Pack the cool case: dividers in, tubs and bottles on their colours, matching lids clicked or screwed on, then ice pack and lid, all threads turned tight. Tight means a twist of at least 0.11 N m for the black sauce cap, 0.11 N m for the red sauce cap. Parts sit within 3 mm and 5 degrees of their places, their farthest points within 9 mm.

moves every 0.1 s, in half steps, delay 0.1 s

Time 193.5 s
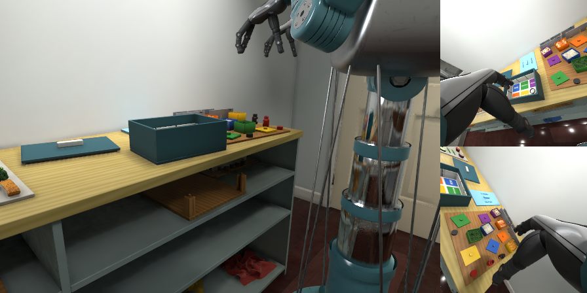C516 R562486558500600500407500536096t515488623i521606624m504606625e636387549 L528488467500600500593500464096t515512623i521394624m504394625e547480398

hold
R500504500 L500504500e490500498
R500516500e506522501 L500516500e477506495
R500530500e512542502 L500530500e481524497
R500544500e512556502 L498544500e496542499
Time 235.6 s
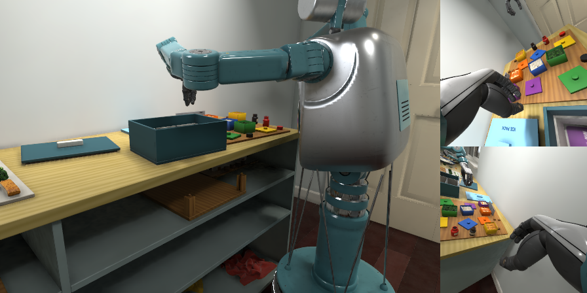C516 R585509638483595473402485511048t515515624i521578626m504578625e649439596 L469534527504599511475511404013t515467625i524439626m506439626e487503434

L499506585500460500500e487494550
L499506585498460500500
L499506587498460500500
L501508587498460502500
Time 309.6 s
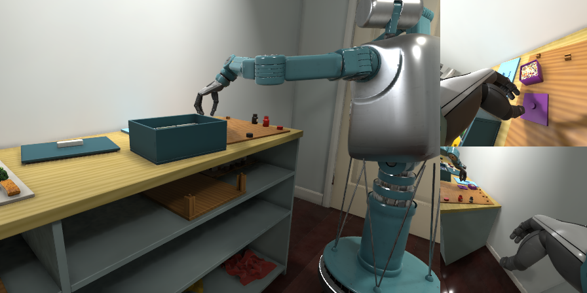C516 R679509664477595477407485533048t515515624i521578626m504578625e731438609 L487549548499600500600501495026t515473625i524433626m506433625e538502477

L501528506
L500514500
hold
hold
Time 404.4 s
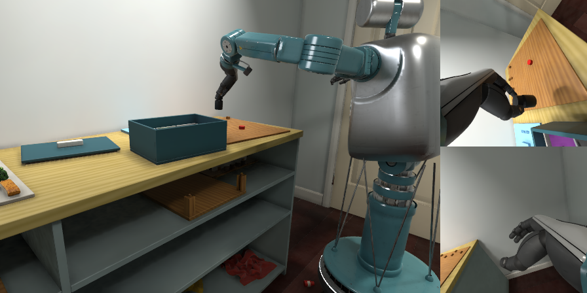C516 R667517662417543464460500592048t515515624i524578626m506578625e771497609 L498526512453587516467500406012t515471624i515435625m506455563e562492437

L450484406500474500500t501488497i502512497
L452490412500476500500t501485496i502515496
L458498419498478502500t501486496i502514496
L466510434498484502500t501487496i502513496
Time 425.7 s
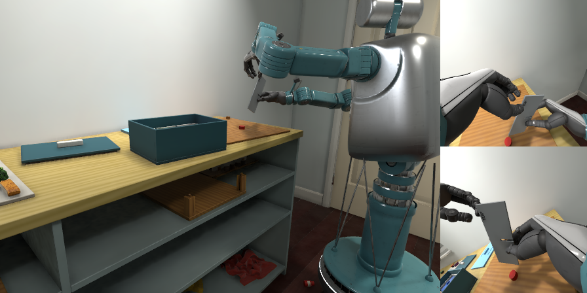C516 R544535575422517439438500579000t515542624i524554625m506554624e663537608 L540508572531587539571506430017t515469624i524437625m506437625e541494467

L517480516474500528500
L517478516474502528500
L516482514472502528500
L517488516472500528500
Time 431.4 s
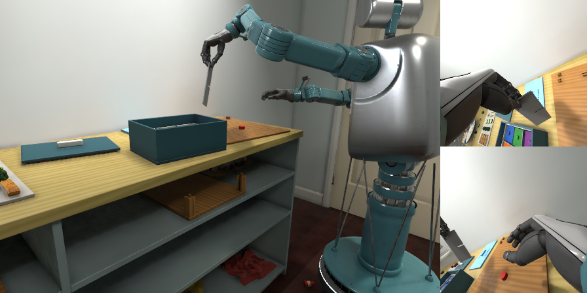C516 R555533584422517439438500579018t515530624i524563626m506563625e674535619 L488498539479597488596518479000t515460624i524449626m506448625e540483474

L475496384512464500500
L473496387512464500500
L473494385512464500500
L473494385514464500500
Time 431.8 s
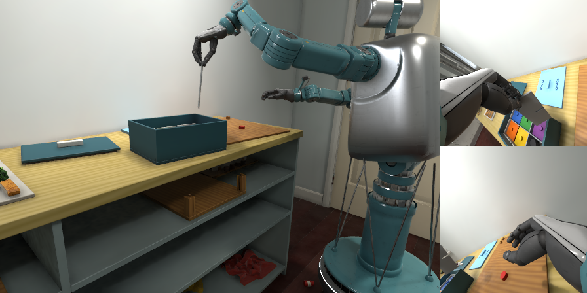C516 R555533584422517439438500579018t515530624i524563626m506563625e674535619 L482497515482598492598519506000t515460624i524449626m506448625e543488462

L475496386514464500500
L473496387512462502500
L473496385510462500500
L473496385512464500500
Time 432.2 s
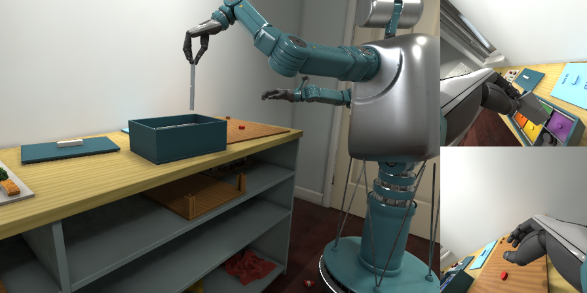C516 R555533584422517439438500579018t515530624i524563626m506563625e674535619 L477496494483599497594517530000t515460624i524449626m506448625e547493454

L475498386512464500500
L476514394512466500500
L478534408510470500500
L485550440506480501500
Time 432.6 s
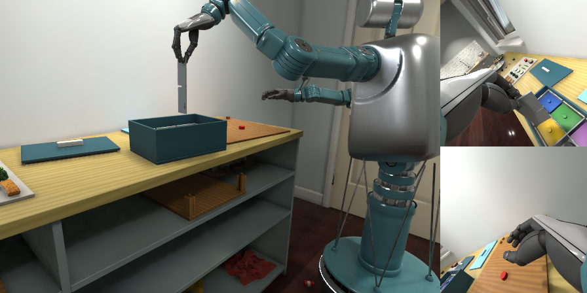C516 R555533584422517439438500579018t515530624i524563626m506563625e674535619 L471496468484599502581512558000t515460624i524449626m506448625e549495451

L494556471e517524481
L499546492e512522486
L500534500
L500516502
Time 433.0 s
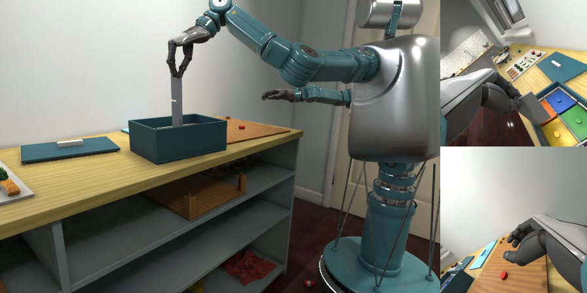C516 R555533584422517439438500579018t515530624i524563626m506563625e674535620 L468507459483598504575510565000t515460624i524449626m506448625e553499447

hold
hold
L500500500500498500500
L500500500
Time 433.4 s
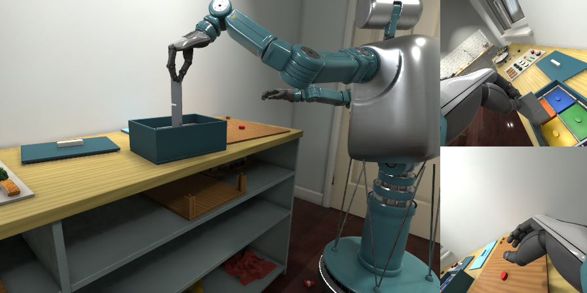C516 R555533584422517439438500579018t515530624i524563626m506563625e674535620 L468509459483598504575511565000t515460624i524449626m506448625e553500446

L500500500500500500500
L498504500500500500500
L498514498502496502500
L498522498502494502500
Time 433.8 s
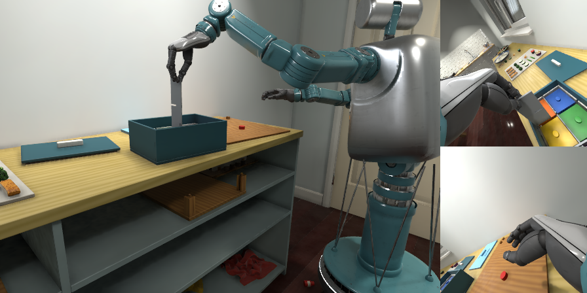C516 R555533584422517439438500579018t515530624i524563626m506563625e674535620 L468510459483598504574511566000t515460624i524449626m506448625e553500446

L498522498
L500518498
L500514500
L500516500
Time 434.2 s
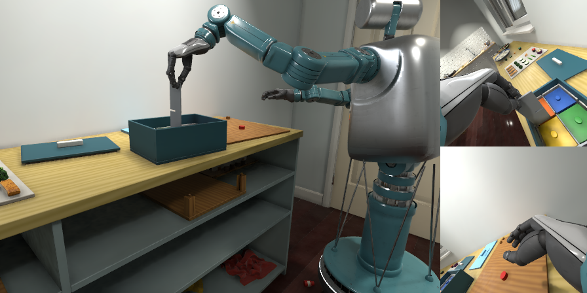C516 R555533584422517439438500579018t515530624i524563626m506563625e674535620 L468514459482598504573511568000t515460624i524449626m506448625e554501445

L500520500
L500526500
L500532500
L500534500
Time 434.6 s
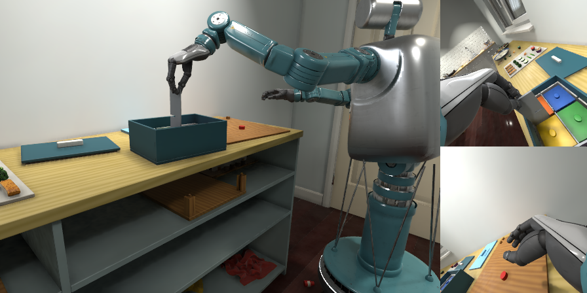C516 R555533584422517439438500579018t515530624i524563626m506563625e674535620 L468519459482598504573511568000t515460624i524449626m506448625e555502444

L500532500e508512497
L500526500
L500518500
L502512500
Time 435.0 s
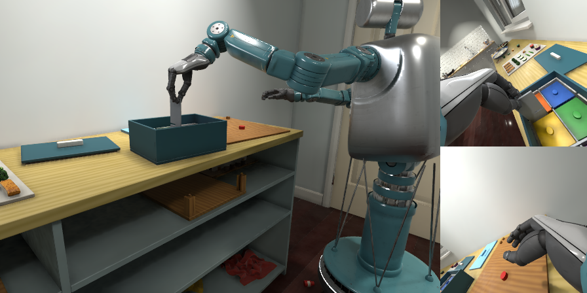C516 R555533583422517439438500579018t515530624i524563626m506563625e674535619 L468525459482598504573511568000t515460624i524449626m506448625e557504442

hold
L500502500
hold
hold
hold
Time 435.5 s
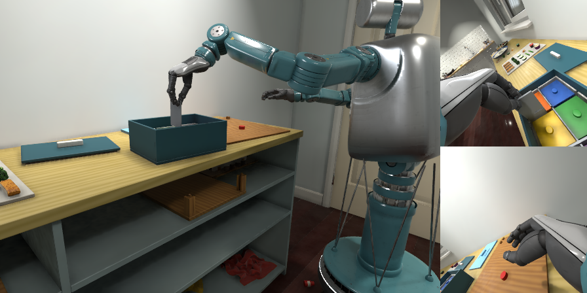C516 R555533584422517439438500579018t515530624i524563626m506563625e674535619 L468526459482598504573511568000t515460624i524449626m506448625e557504442

L500498500t504473487i495515493m499514492
Lt501500500i500501500m500501500
L500498500t500501500i500499500m501499500
L500498500t500501500i499498500m502498500
Lt500500499i500495500m500498499
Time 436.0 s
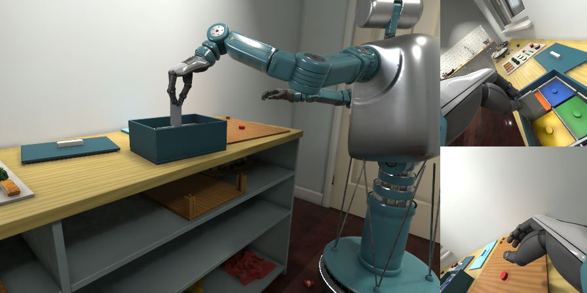C516 R555533584422517439438500579018t515530624i524563626m506563625e674535619 L468526459482598504573511568000t515463624i525448626m505448625e557504442

L500498500t500500499i500495500m500498499
L500492500t500506499i501490498m500492500
L500486500t500510500i501484497m500491501
L500478500t500507500i500487498
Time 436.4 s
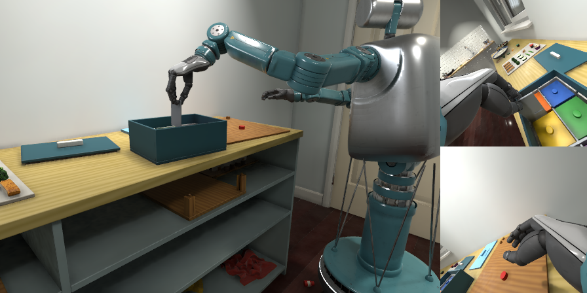C516 R555533584422517439438500579018t515530624i524563626m506563625e674535619 L468525459482598504573511568006t515465624i524446627m506443625e557504442

L501472504t500499500i500497500m500499500
L502478526497500496500
L502490552493500495500i500504501
L502504583489502492500
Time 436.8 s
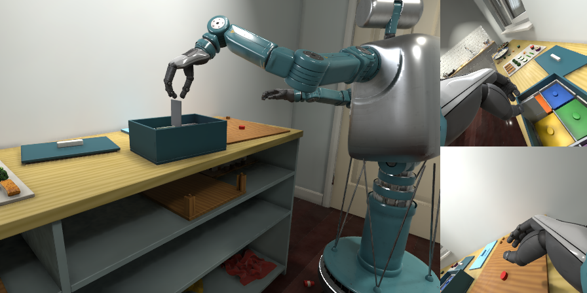C516 R555533584422517439438500579018t515530624i524563626m506563625e674535619 L468521460482598504573510568019t515470624i524436625m506437625e555502444

L505516598488504490500
L504534596488504488500t500499501i500501500
L504552582490504489500
L503570558495502495500
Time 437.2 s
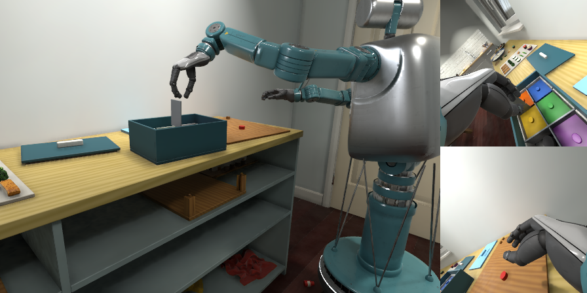C516 R555533584422517439438500579018t515530624i524563626m506563625e674535619 L469522477488599497575511566015t515468624i524438626m506438625e548496452

L501582536
L503578518
L501564508
L500544502
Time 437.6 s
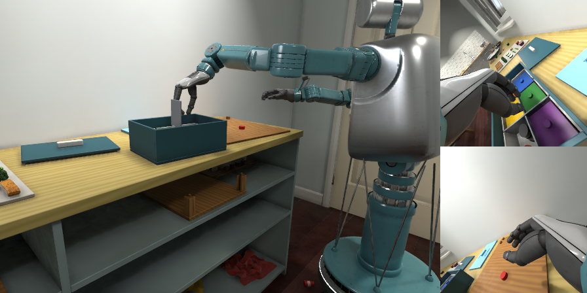C516 R555533584422517439438500579018t515530624i524563626m506563625e674535619 L470539488492599493576511564014t515468625i524439625m506438625e546496456

L500530500
hold
hold
L500500500
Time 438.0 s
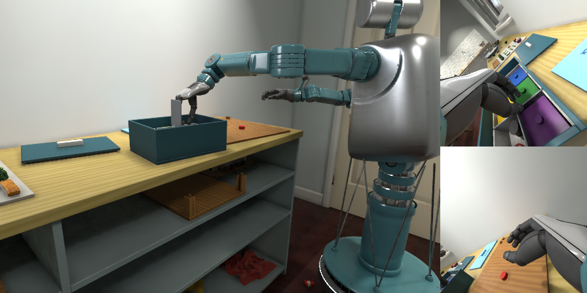C516 R555533584422517439438500579018t515530624i524563626m506563625e674535619 L470546488492599493576511564014t515468625i524439625m506438625e546497456

hold
hold
L500512500501500496500
L498524500505500493500
L498528498
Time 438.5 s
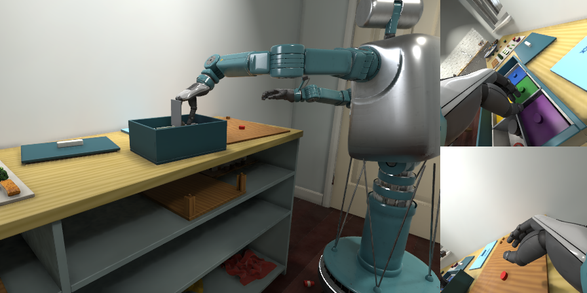C516 R555533584422517439438500579018t515530624i524563626m506563625e674535619 L470548488494600494576509564014t515468625i524439625m506438625e546497456

L500522500t500496500i500503500m500502500
L500514500t500494500i500505500m500505500
Lt500494500i500506500
L500504500t500494500i500506500m500505500
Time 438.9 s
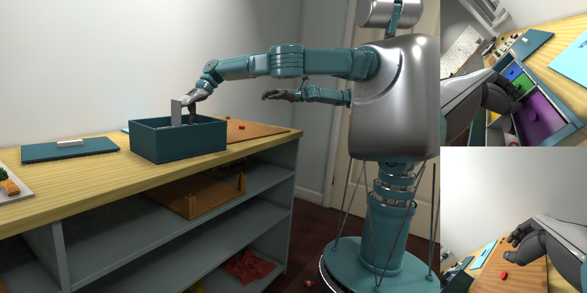C516 R556533584422517439438500579018t515530624i524563626m506563625e674535619 L470552488495600496576507565007t515464625i524442626m506441625e545497457

Lt500494499i500506499m500505500
Lt500498499i500501499m500505500
Lt500497499i499502499m500500499
Lt503477491i497511496m499508495
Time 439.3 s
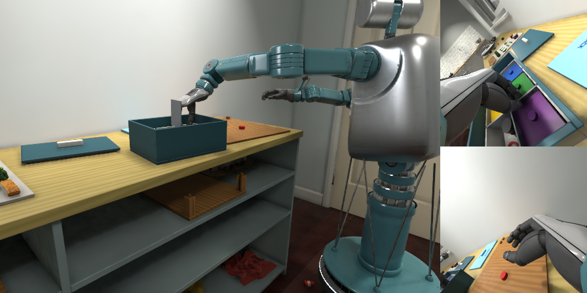C516 R556533584422517439438500579018t515530624i524563626m506563625e674535619 L470552489495600496576507565001t515462625i524445625m506446626e545497457

Lt506459477i495520491m498517489
L500500498t509450464i493527485m498524484
L500496498
L500488498
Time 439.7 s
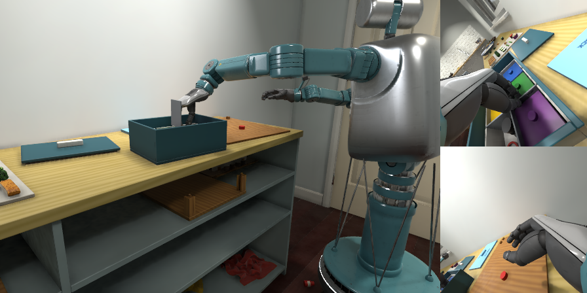C516 R555533584422517439438500579018t515530624i524563626m506563625e674535619 L470552489495600496576507565000t515458624i524446626m507446624e545497457

L500480498
L500472498t508452465
L500470498
L500474498
